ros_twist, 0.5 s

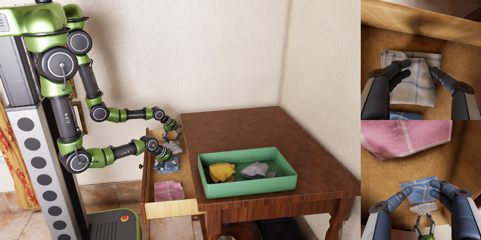R 435 20 683, 4 43 -90, -98 20 5, 36, tips 0 -27 146, 12 26 146, -12 26 146. L 511 350 659, 5 18 -98, 100 -2 5, 39, tips 0 29 145, 12 -28 147, -12 -28 146. Base. Camera 363 -1187 1542, 12 89 -43, 99 -16 -5

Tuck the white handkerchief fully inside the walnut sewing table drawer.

right_twist: {linear: {x: 0.000, y: 0.000, z: 0.000}, angular: {x: 0.00, y: 0.00, z: 0.00}}
right_gripper: {position: 0.036}
right_thumb: {thumb_x: 0.000, thumb_y: 0.000, thumb_z: 0.000}
right_index: {index_x: 0.000, index_y: 0.000, index_z: 0.000}
right_middle: {middle_x: 0.000, middle_y: 0.000, middle_z: 0.000}
left_twist: {linear: {x: 0.004, y: 0.000, z: -0.022}, angular: {x: -0.02, y: 0.12, z: 0.05}}
left_gripper: {position: 0.040}
left_thumb: {thumb_x: 0.000, thumb_y: 0.000, thumb_z: 0.000}
left_index: {index_x: 0.000, index_y: 0.000, index_z: 0.000}
left_middle: {middle_x: 0.000, middle_y: 0.000, middle_z: 0.000}
cmd_vel: {linear: {x: 0.000, y: 0.000}, angular: {z: 0.000}}
